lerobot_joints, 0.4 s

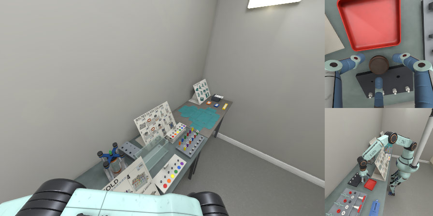R joints -45 61 63 -4 52 5, 447 458 66, 0 0 -100, 74 67 0, 64, tips 0 -40 147, 34 20 147, -35 20 147. Torso joints 309. Base. Camera 30 144 804, 57 -63 -53, -74 -67 0
{"j1.pos": -44.6, "j2.pos": 61.1, "j3.pos": 63.4, "j4.pos": -4.5, "j5.pos": 51.9, "j6.pos": 4.9, "grip.pos": 45, "thumb_x.pos": 0.0, "thumb_y.pos": -40.1, "thumb_z.pos": 146.7, "index_x.pos": 34.2, "index_y.pos": 19.9, "index_z.pos": 146.9, "middle_x.pos": -35.0, "middle_y.pos": 20.1, "middle_z.pos": 146.7, "t1.pos": 309.3, "forward.pos": 0.0, "left.pos": 0.0, "turn_left.pos": 0.0}

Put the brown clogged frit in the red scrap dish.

{"j1.pos": -43.5, "j2.pos": 62.2, "j3.pos": 60.7, "j4.pos": -4.3, "j5.pos": 53.2, "j6.pos": 19.7, "grip.pos": 45, "thumb_x.pos": 0.0, "thumb_y.pos": -40.2, "thumb_z.pos": 146.7, "index_x.pos": 33.7, "index_y.pos": 19.7, "index_z.pos": 146.8, "middle_x.pos": -35.0, "middle_y.pos": 20.3, "middle_z.pos": 146.7, "t1.pos": 309.3, "forward.pos": 0.0, "left.pos": 0.1, "turn_left.pos": 0.0}
